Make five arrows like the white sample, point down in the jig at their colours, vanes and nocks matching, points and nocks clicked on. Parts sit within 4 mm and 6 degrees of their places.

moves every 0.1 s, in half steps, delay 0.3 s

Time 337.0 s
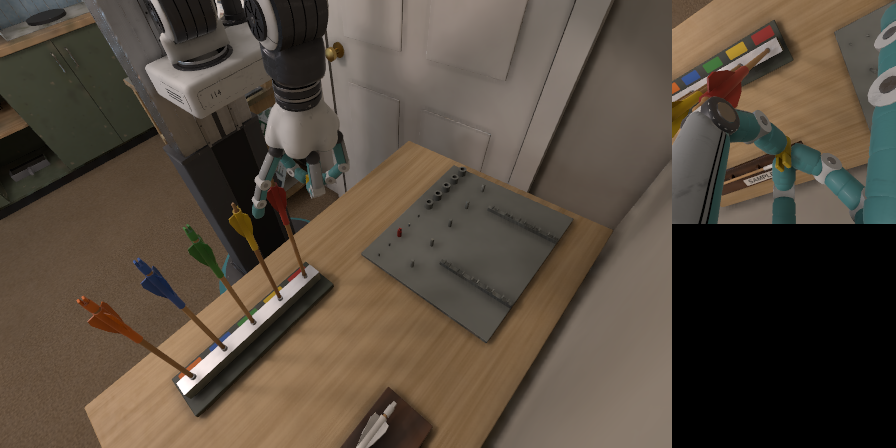C550 R470590346494600500580505440008t500489632i599468640m507510632r493510632l411471645e428477422

R415496475501512493500
R442508484500508497500
R470510492499504499500
R489506498
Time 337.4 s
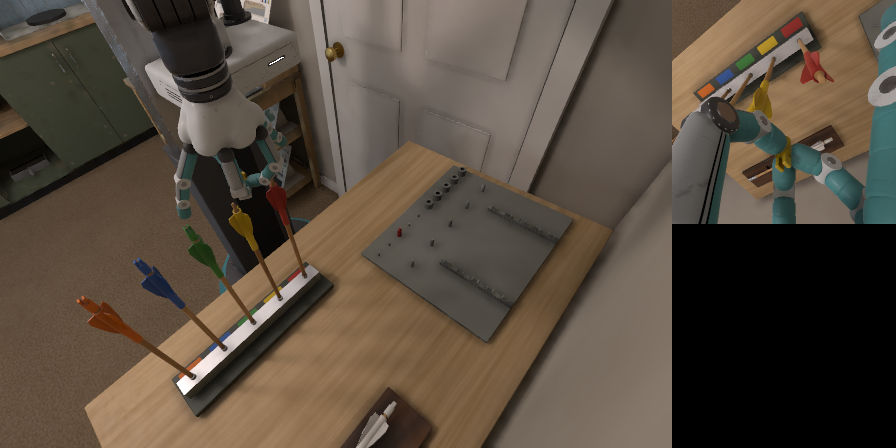C550 R450585339500600501573501431008t500489632i599468640m507510632r493510632l411471645e419475423

hold
hold
R499498501
hold
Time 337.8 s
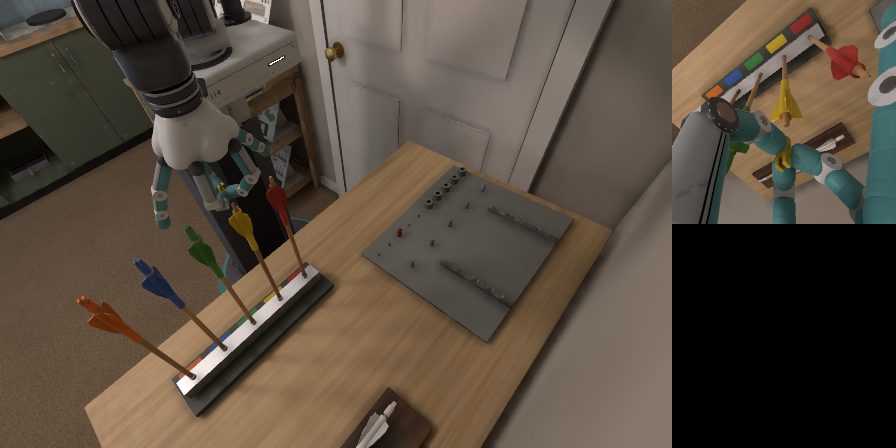C550 R446586338500600500572500430008t500489632i599468640m507510632r493510632l411471645e418475423

hold
Rm497496497r503495496
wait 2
R499504507500502500500
R499508510500504500500
R499512513499506501500
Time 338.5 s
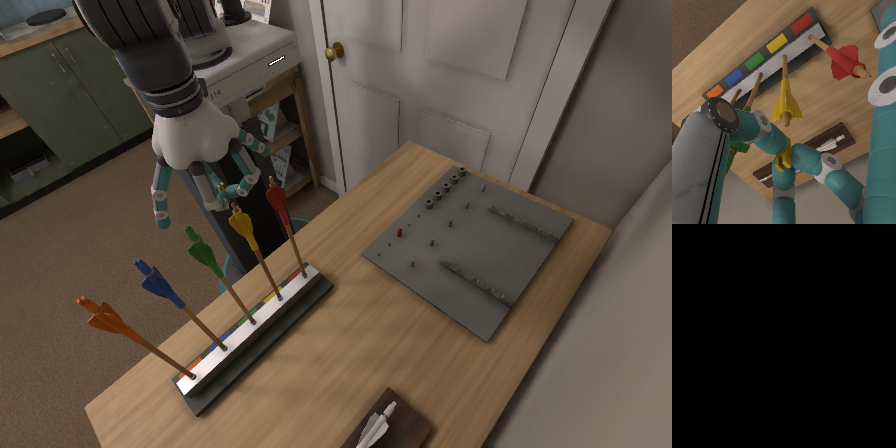C550 R446586338500600500572500430008t500489632i599468640m507510632r492510632l411471645e418475423

R499512513499506501500
R499510507
R499508499
R498508496
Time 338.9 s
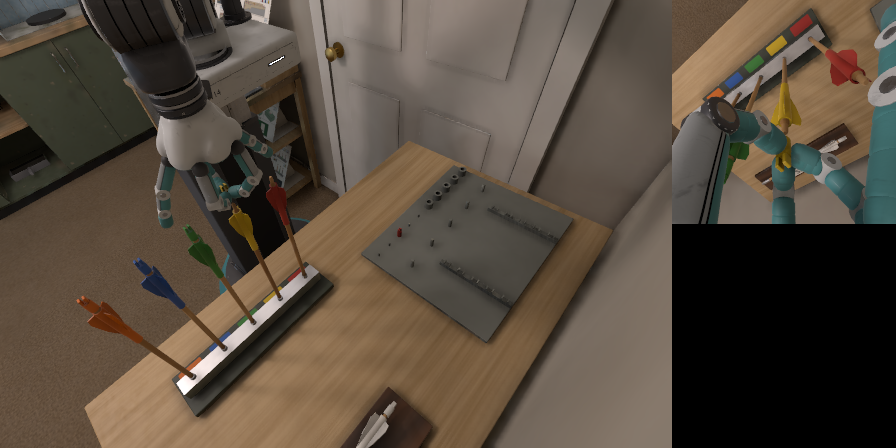C550 R446588339500600500569500428008t500489632i599468640m507510632r492510632l411471645e418475423

R498508496
R499508499
R499510501
R497514503
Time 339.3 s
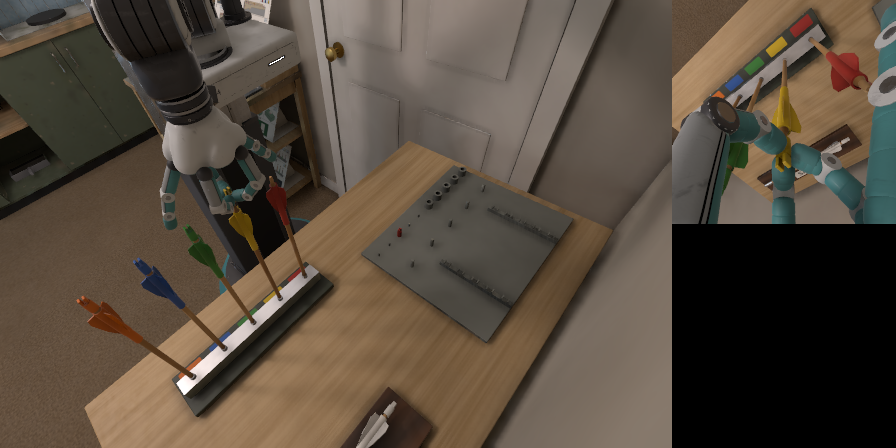C550 R446590339499600500569500427008t500489632i599468640m507510632r492510632l411471645e418475422

R497516503500500500500
R497518503
R499518504
Rm499498499
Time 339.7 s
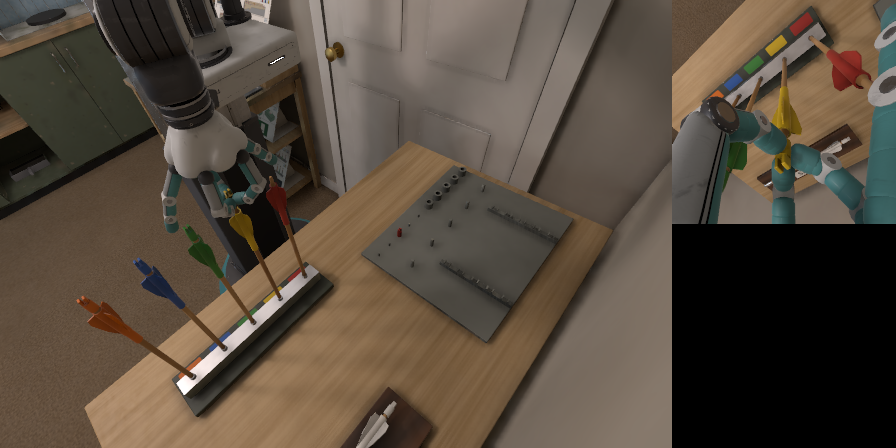C550 R446591339500600499569499427007t500489631i599468640m506509631r492510631l411471645e419475421

hold
hold
R497500503
R497496503
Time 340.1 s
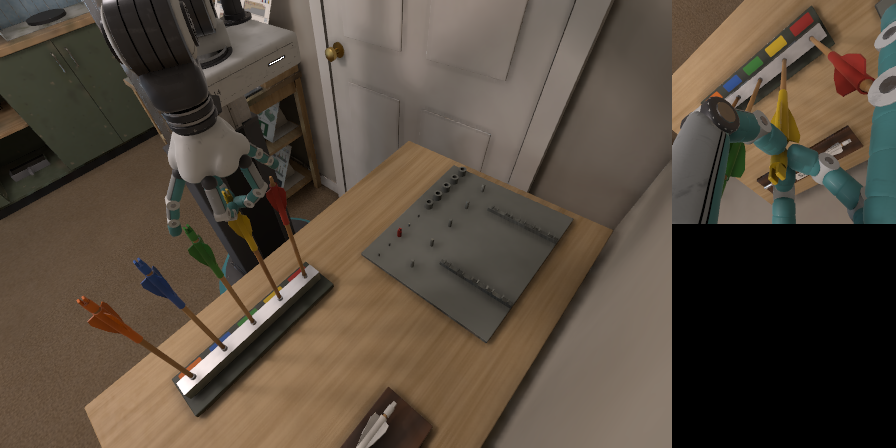C550 R447593339500600499569500427006t500489631i599468640m505508631r493510631l411471645e419476421

R499494501
R497492500
hold
hold
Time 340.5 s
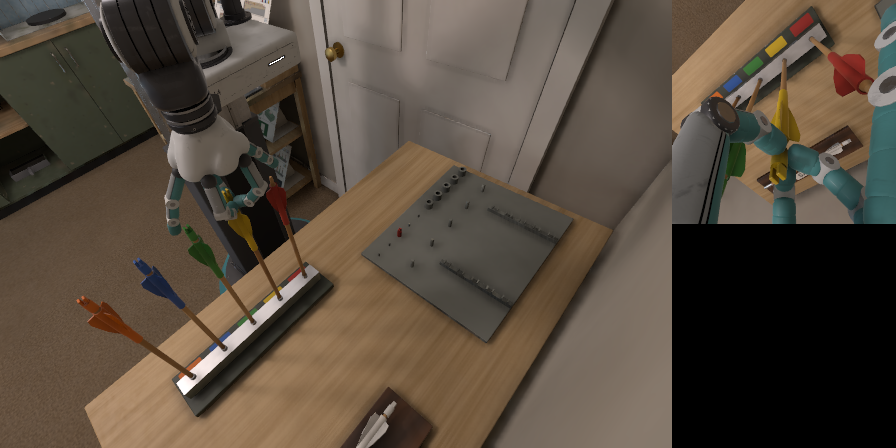C550 R446593339499600499569500427006t500489631i599468640m506508631r493511632l411471645e419476421

Rr503494495
R499498501
hold
hold
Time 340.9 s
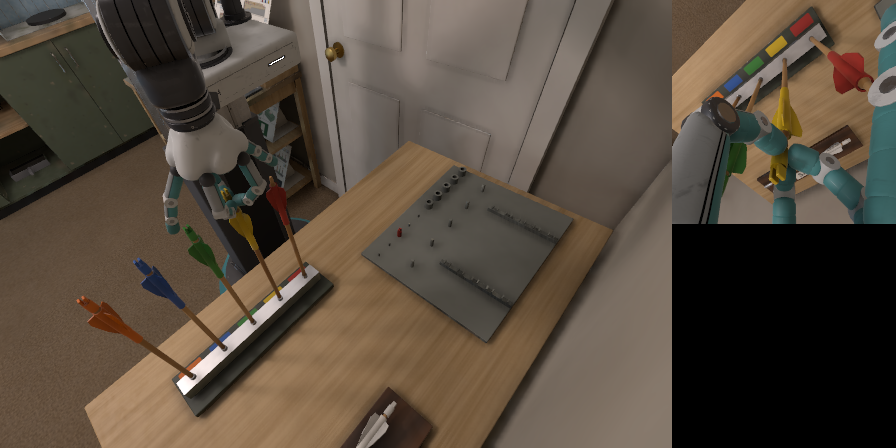C550 R446592339499600499569500427007t500489631i599468640m506509631r493511632l411471645e419476421

R497494503499500501500
R497490503
R499488501
R499490501500498500500
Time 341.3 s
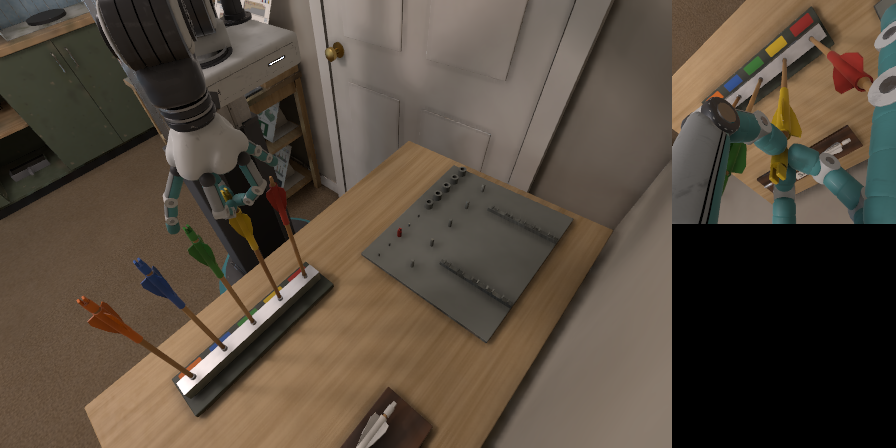C550 R446592339499600499569500427006t500489631i599468640m506509631r493511632l411471645e419475422

R499494501
hold
Rm499499500r502493496
hold
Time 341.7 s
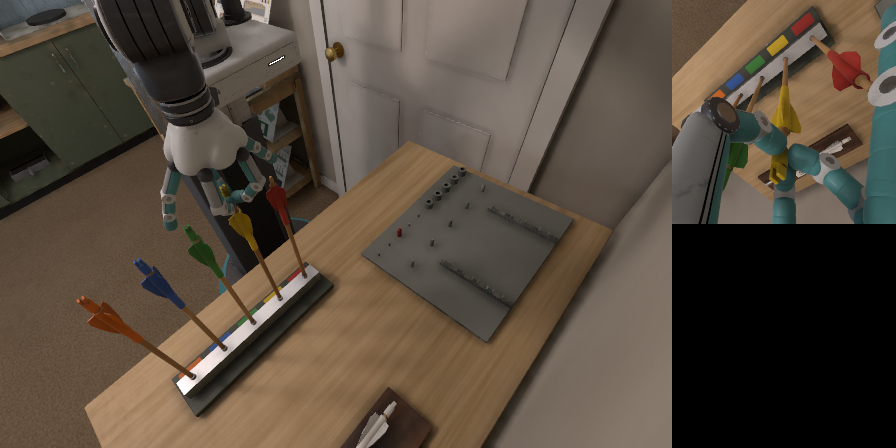C550 R446590339499600499569500428006t500489631i599468640m506508631r493511632l411471645e418475422

R499496501
R497490500
R499482499
R500478497499502499500
